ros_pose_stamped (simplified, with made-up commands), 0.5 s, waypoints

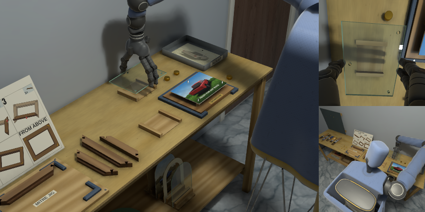R 843 -39 77, -2 0 -100, -100 -5 2, 145, tips 0 -85 177, 15 82 178, -15 82 179. Base. Camera -495 1402 1253, 53 -63 -56, -76 -65 0
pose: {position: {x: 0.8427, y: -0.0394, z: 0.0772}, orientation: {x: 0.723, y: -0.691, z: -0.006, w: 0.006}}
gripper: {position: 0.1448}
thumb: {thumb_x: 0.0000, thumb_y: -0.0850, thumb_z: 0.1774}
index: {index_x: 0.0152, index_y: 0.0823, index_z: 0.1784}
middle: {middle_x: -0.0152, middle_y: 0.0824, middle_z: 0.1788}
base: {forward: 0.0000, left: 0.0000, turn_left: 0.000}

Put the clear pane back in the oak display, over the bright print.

pose: {position: {x: 0.7600, y: -0.0965, z: 0.0972}, orientation: {x: 0.723, y: -0.690, z: -0.007, w: 0.008}}
gripper: {position: 0.1299}
thumb: {thumb_x: 0.0000, thumb_y: -0.0692, thumb_z: 0.1810}
index: {index_x: 0.0152, index_y: 0.0688, index_z: 0.1814}
middle: {middle_x: -0.0152, middle_y: 0.0702, middle_z: 0.1814}
base: {forward: -0.0001, left: -0.0001, turn_left: -0.001}
